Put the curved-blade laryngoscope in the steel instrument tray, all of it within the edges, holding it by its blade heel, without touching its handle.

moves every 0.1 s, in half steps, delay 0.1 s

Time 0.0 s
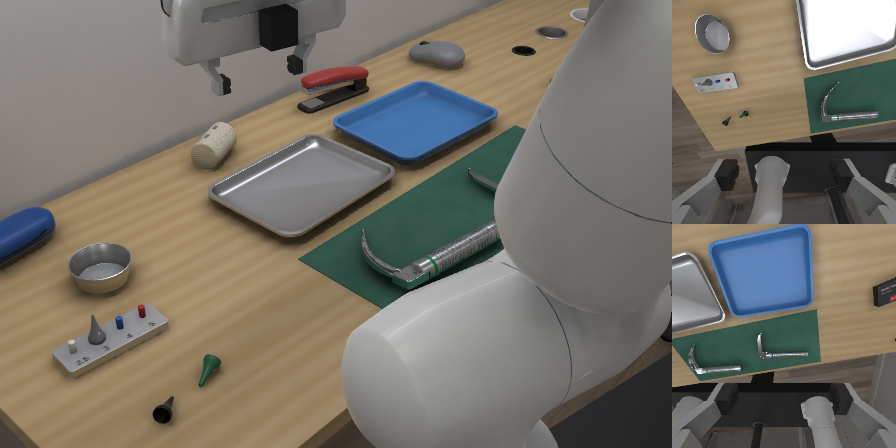C534 R557598553500600500582500558080e653524484 L480598459500600500582500558080e536518357

hold
L506506501
L515516501500498500460
L530532502498496499460
L544548502499492497470
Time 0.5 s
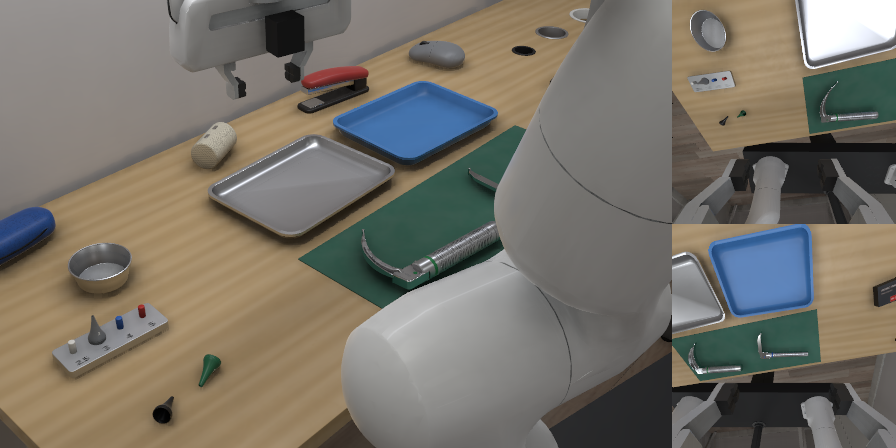C534 R557598553500600500582500558080e653524484 L484602460500600500581500559040e536518357

L557562502498486495500
L562570502498482495500
L563574503498482495500
L563574503498484495500
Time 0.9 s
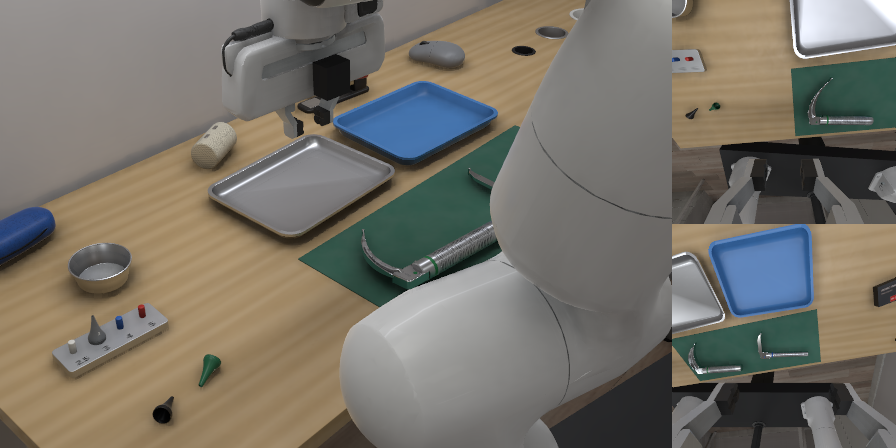C534 R557598553500600500582500558080e653524484 L497617460504600498573498569029e536518359

L561574504501484494500
L557578502501482494500
L553582502499482493500
L550584503499482493500
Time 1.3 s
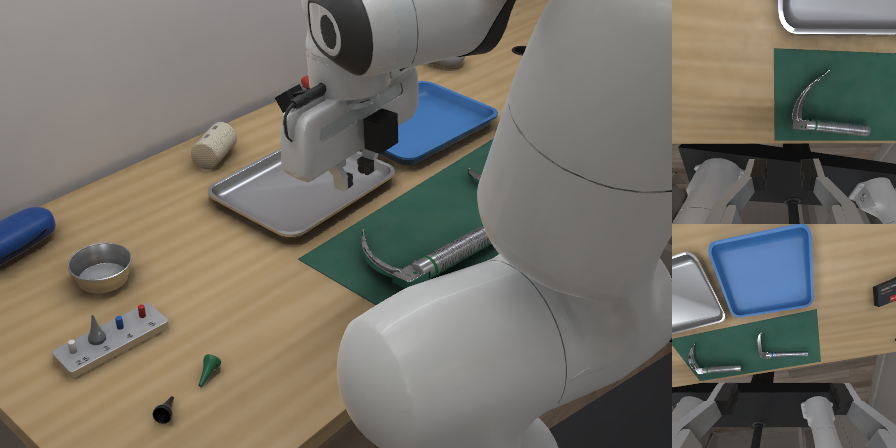C534 R557598553500600500582500558080e653524484 L509634461509600498562496578029e533518367

L542582501500486496500
L533578501502488496500
L521564502502492496500
L512546499
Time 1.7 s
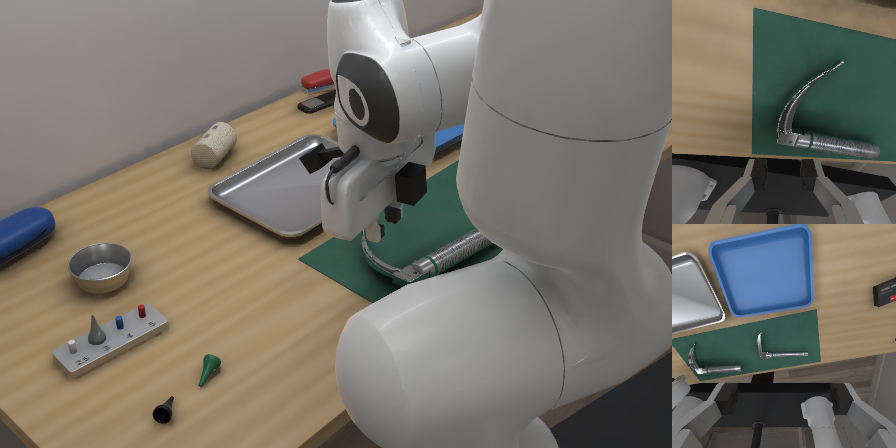C534 R557598553500600500582500558080e653524484 L517651461513599499554494584029e529520379

L504524500
L502510501
hold
hold
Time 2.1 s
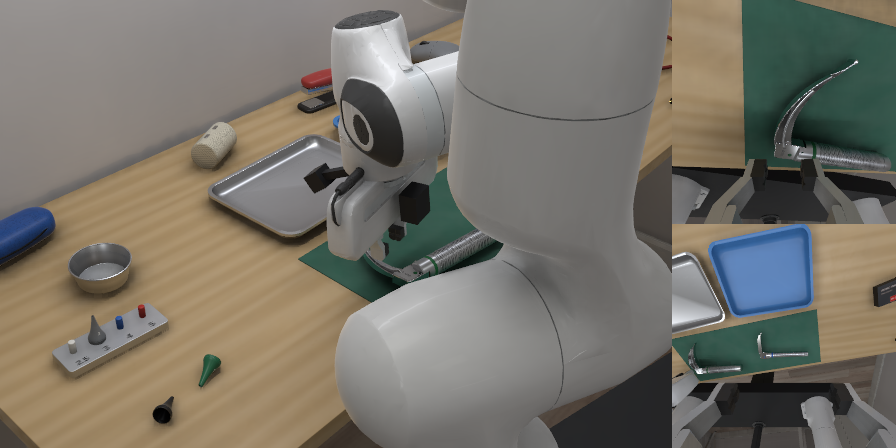C534 R557598553500600500582500558080e653524484 L518654461513599499554494584029e527521382

L500512500
L503526499
L504532497
L503530499
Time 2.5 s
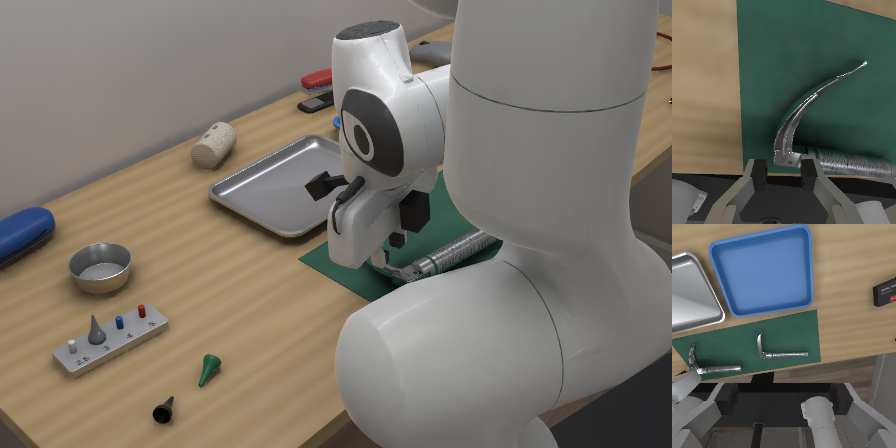C534 R557598553500600500582500558080e653524484 L518659461513599499554494584029e526522386

L503530499
L504532497
L506526496
L507518495
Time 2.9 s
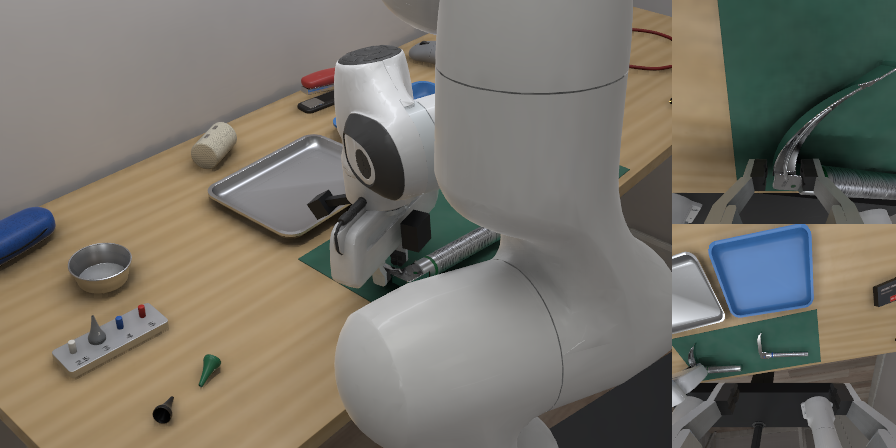C534 R557598553500600500582500558080e653524484 L519665461513599499554494584029e523525392

L504508496
hold
hold
L500500500500500500471
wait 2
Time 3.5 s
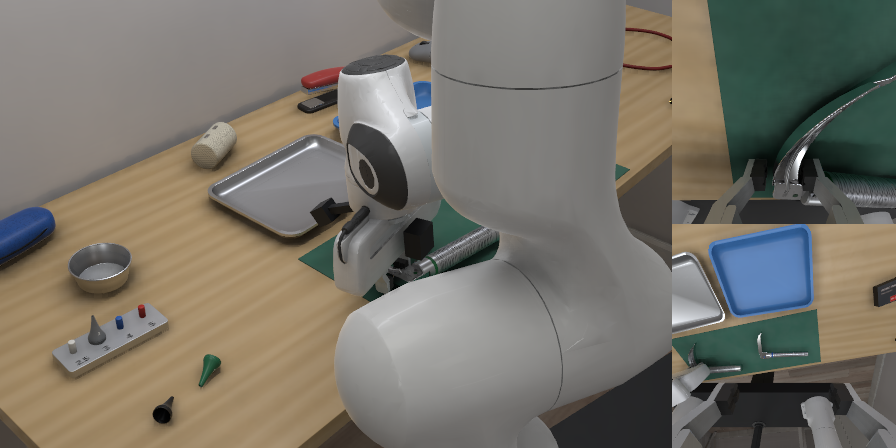C534 R557598553500600500582500558080e653524484 L520666460513599499554493584029e523525392

hold
hold
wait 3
L500484500
L499464502
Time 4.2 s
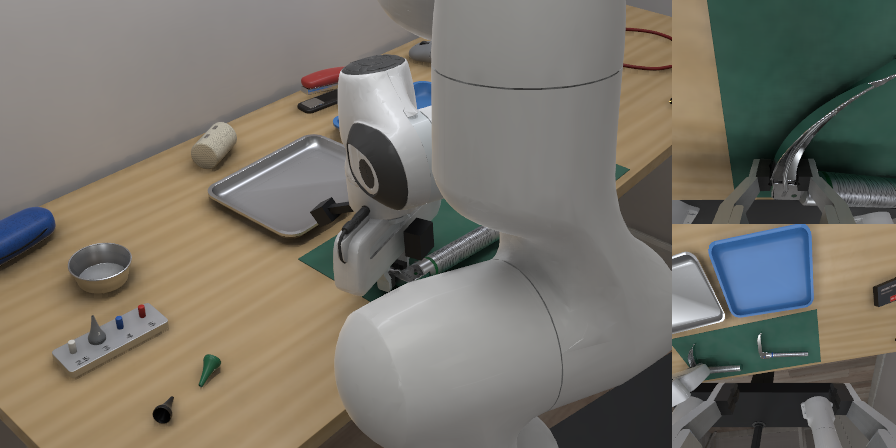C534 R557598553500600500582500558080e653524484 L520666460513599499554494584021e524524391

L491438513
L477426524500498500500
L454436546501494498500
L435460566501490498500
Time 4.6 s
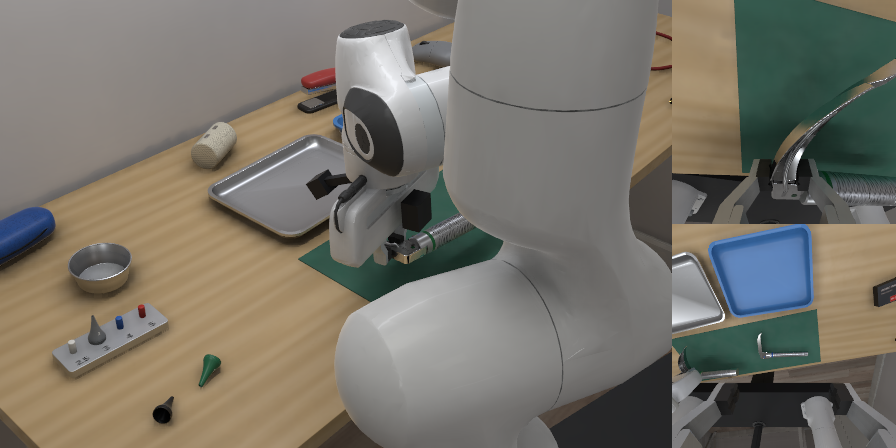C534 R557598553500600500582500558080e653524484 L516653464511599499554495584021e526521383

L424484576499490497500
L424494576501490498500
L425498577503490499500
L424500576504490500500
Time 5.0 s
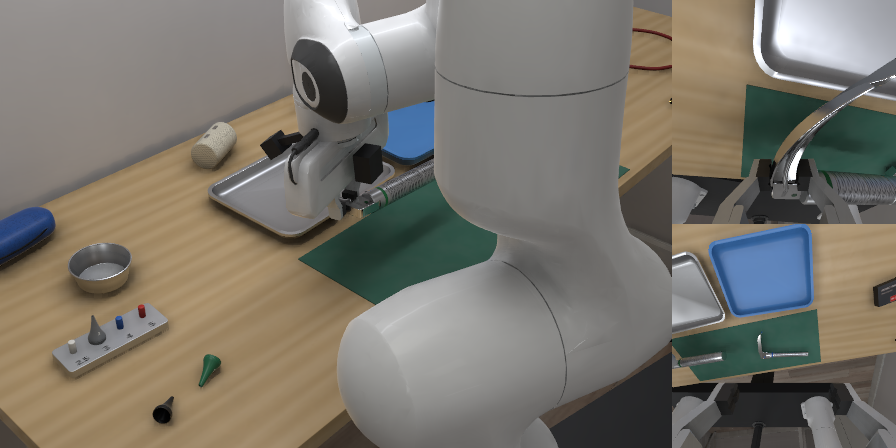C534 R557598553500600500582500558080e653524484 L500650480512599499547495588021e518526394

L428510571503490499500
L437520562503492499500
L461528541
L481526520
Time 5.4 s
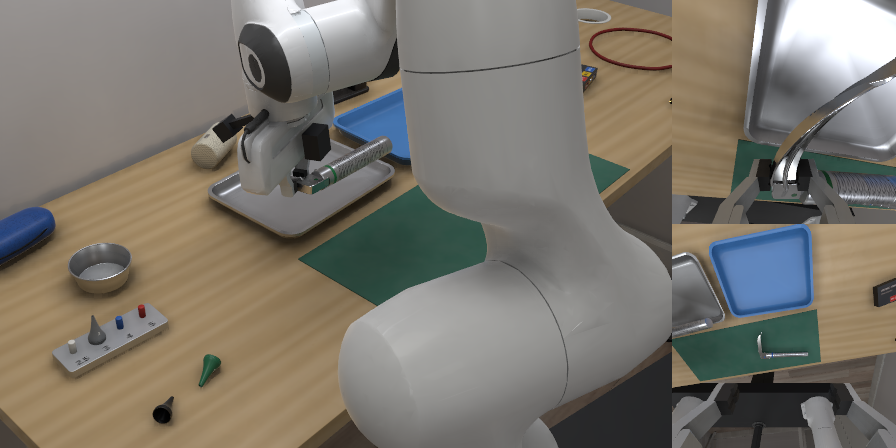C534 R557598553500600500582500558080e653524484 L485653494512599500541495591021e510534404

L496516507
L501504503503500499500
hold
hold
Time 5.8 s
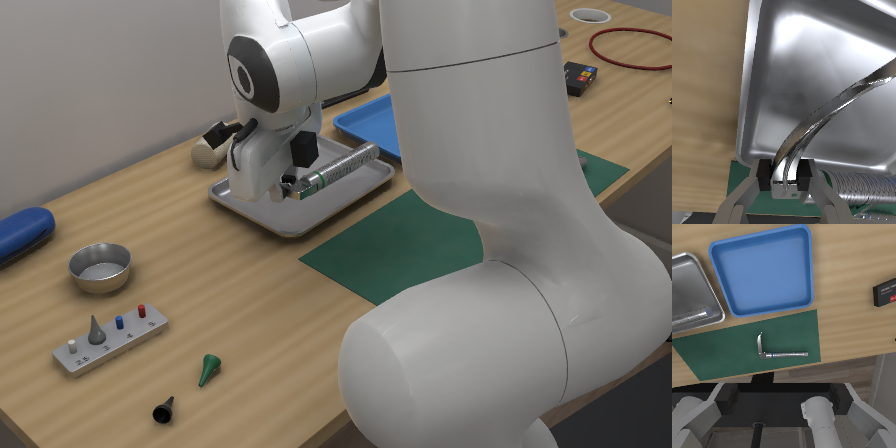C534 R557598553500600500582500558080e653524484 L484656496512599501541495591021e509535406

L500514500
L498530499502502496500
L498536499
L499530502
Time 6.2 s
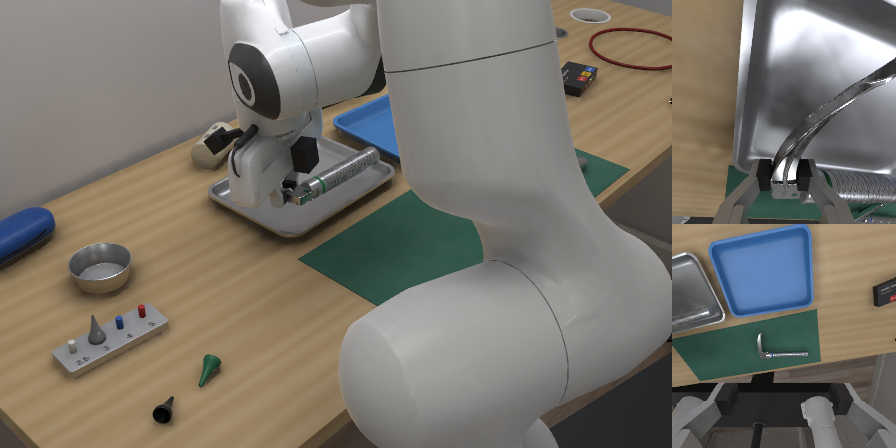C534 R557598553500600500582500558080e653524484 L484661495513599501542494590021e508538408

L502520501
L500516500500500500510
L498508499499500502507
L500506500499500502500
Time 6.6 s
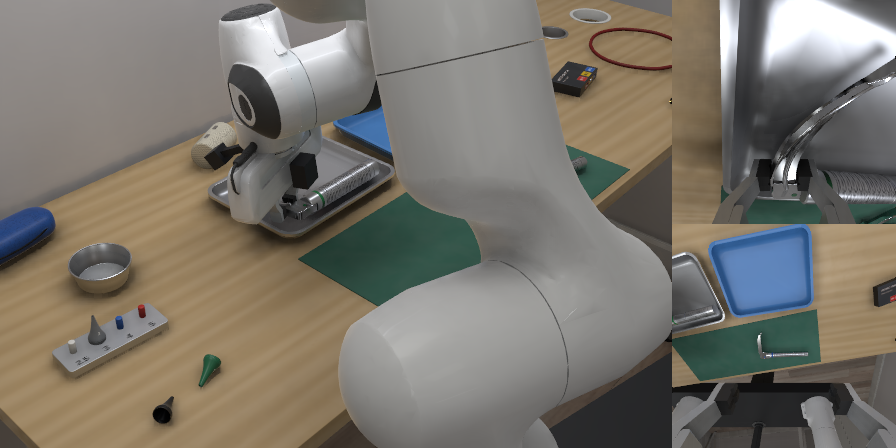C534 R557598553500600500582500558080e653524484 L484665496513599501542494590021e507539410

hold
hold
hold
hold
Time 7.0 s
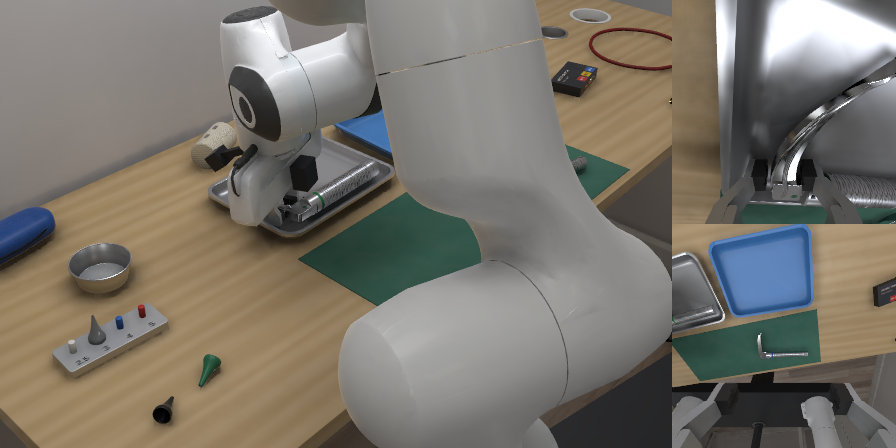C534 R557598553500600500582500558080e653524484 L484666496512599501542494590028e507540410

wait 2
L498498499
L496492500
L493474501
L492456503
L490432502
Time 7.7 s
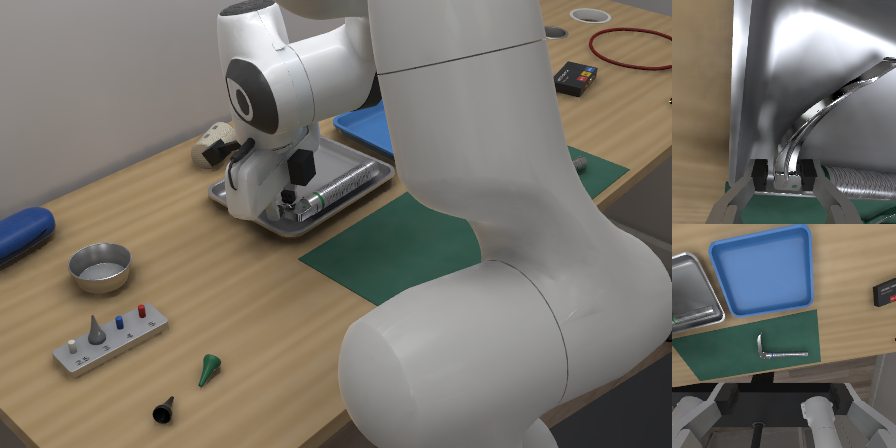C534 R557598553500600500582500558080e653524484 L482660496512599501542494590028e508537408

L491418500500500500540
L494406499500500500540
L498408499498500499540
L498422499498500499540
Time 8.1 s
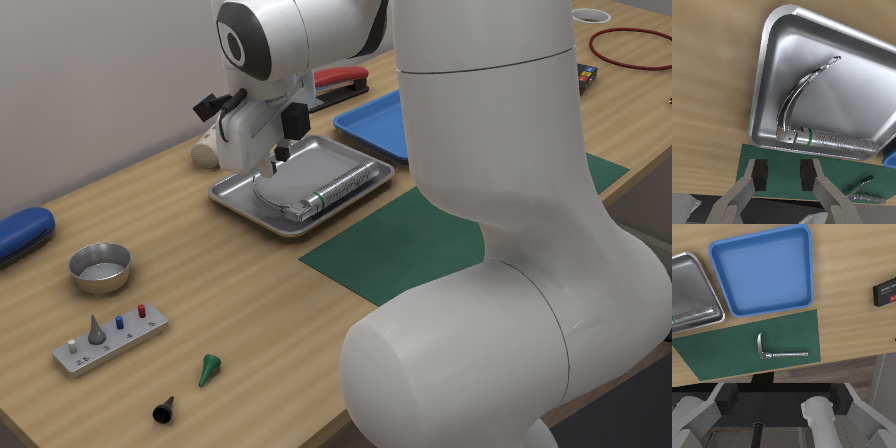C534 R557598553500600500582500558080e653524484 L481641496512599501542494590040e512530399

L500444500500500500540
L500472500
hold
hold
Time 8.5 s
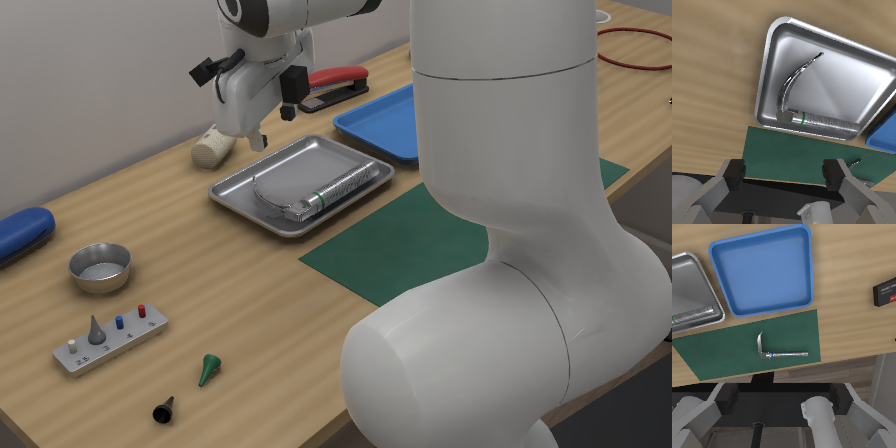C534 R557598553500600500582500558080e653524484 L481634496512599501542494590068e514528396

hold
hold
hold
hold
